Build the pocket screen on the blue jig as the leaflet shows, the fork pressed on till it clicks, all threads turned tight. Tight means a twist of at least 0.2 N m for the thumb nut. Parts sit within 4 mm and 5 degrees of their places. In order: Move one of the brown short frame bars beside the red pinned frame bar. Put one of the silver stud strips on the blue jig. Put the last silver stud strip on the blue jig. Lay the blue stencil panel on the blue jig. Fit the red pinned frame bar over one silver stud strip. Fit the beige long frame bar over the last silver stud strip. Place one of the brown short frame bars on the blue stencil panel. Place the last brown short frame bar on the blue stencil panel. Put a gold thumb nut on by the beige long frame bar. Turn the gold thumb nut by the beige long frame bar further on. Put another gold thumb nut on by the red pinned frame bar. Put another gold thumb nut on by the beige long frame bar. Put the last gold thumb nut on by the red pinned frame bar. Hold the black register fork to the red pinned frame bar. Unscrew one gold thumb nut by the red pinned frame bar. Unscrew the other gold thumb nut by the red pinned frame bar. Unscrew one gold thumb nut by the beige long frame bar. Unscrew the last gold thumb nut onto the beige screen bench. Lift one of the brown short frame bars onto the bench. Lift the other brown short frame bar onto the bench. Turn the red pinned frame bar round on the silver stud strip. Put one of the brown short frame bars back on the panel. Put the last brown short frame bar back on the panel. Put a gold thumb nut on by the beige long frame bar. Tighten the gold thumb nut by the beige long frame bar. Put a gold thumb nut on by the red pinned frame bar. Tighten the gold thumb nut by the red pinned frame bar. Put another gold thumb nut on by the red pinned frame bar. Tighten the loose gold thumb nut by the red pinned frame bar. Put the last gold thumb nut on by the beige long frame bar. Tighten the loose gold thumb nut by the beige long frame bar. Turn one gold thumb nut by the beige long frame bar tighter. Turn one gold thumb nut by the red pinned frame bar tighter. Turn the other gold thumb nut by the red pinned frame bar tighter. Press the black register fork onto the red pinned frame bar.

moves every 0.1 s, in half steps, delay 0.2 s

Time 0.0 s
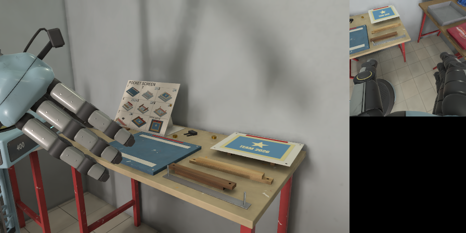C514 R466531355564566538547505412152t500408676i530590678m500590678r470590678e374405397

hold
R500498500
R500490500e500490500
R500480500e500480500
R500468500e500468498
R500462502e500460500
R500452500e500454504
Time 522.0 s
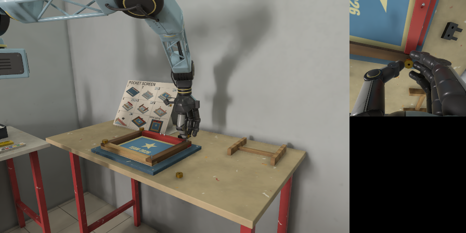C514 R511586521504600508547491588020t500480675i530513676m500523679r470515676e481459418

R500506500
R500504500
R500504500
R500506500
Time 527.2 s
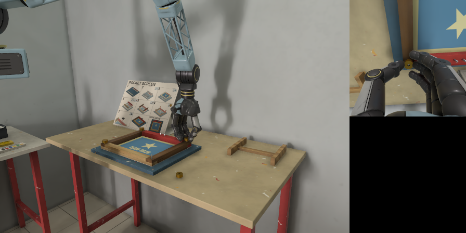C514 R511589521498600503435497576019t500480675i530512676m500522678r470514676e476429458

R498498498500568500500t500505499i500501501r500501501
Rt500504499m500487496
Rt500505499
Rm500489497
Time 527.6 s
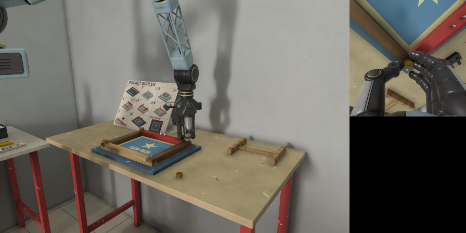C514 R511589521500600503494497600019t500480676i530513676m500522678r470514676e472423468

R500498500t500503499i500501500m500490497
R500498500500496500500t500502499m500494498
R500498500500486500500t500500499i500500499m500499500
R500498498500464500500t500500499i500501500m500501500r500501500
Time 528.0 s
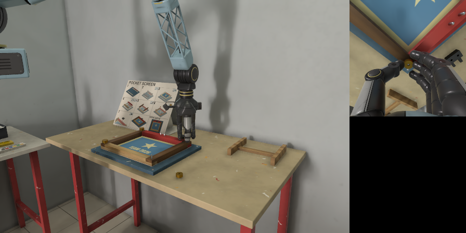C514 R511589521500600503496497600020t500480676i530514677m500523679r470515677e472423468

R502498498500432500500t500499500
R502498500500410500500m500501499r500502500
R502500500500400500500t500498500i500502500r500502500
R500502502500398502500t500495500i500505500m500503499r500505500
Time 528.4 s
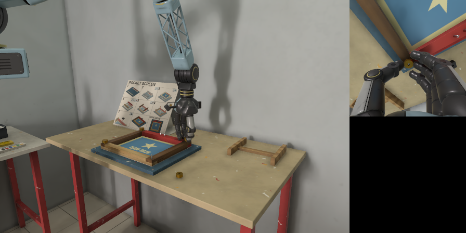C514 R511589521499600503463497593023t500478676i530515677m500525679r470516677e473425464

R500502502500398502500t500493500i500510501m500505500r500508501
R502500502500400500500t500495500m500504500r500508501
R502500502500404500500i500507501m500501500
R500500502500406500500m500498500
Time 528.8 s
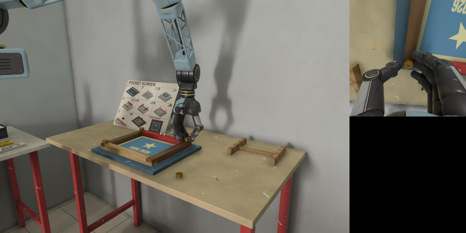C514 R511589521497600501411497546031t500474676i530521677m500528678r470522677e477431454

R500500502500406500500m500497499
R500500502500406500500
R500500502500406500500m500498500
R498502502500406500500
